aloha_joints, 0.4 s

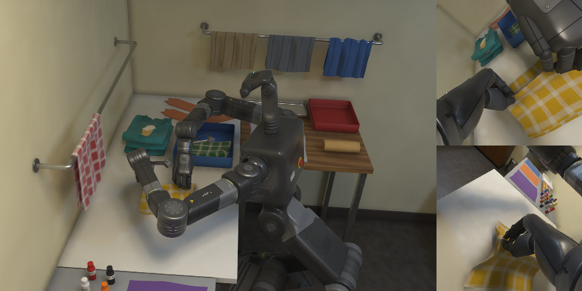R joints 102 2 -86 98 105 -59 -19, 320 180 79, 0 0 -100, -38 92 0, 0, tips 15 38 124, 23 53 126, 5 51 127, -13 48 122, -28 49 109. L joints 101 69 -84 110 110 -63 -29, 459 240 78, 0 0 -100, -38 92 0, 0, tips 14 -38 125, 17 -52 126, 4 -50 125, -12 -47 121, -28 -49 109. Torso joints 184. Base. Camera -355 1490 1246, 32 -77 -55, -91 -41 4
[1.756, 1.208, -1.471, 1.923, 1.917, -1.107, -0.514, 0.00, 0.014, -0.038, 0.125, 0.017, -0.052, 0.126, 0.004, -0.050, 0.125, -0.012, -0.047, 0.121, -0.028, -0.049, 0.109, 1.780, 0.036, -1.495, 1.710, 1.829, -1.022, -0.339, 0.00, 0.015, 0.038, 0.124, 0.023, 0.053, 0.126, 0.005, 0.051, 0.127, -0.013, 0.048, 0.122, -0.028, 0.049, 0.109, 0.184, 0.000, 0.000, 0.000]

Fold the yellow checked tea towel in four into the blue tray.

[1.762, 1.207, -1.465, 1.917, 1.921, -1.116, -0.515, 0.00, 0.018, -0.064, 0.114, 0.020, -0.036, 0.119, 0.005, -0.044, 0.122, -0.012, -0.047, 0.121, -0.027, -0.050, 0.109, 1.785, 0.034, -1.489, 1.710, 1.835, -1.027, -0.335, 0.00, 0.018, 0.061, 0.115, 0.020, 0.039, 0.120, 0.005, 0.042, 0.122, -0.013, 0.047, 0.122, -0.027, 0.049, 0.109, 0.184, 0.000, 0.000, 0.000]
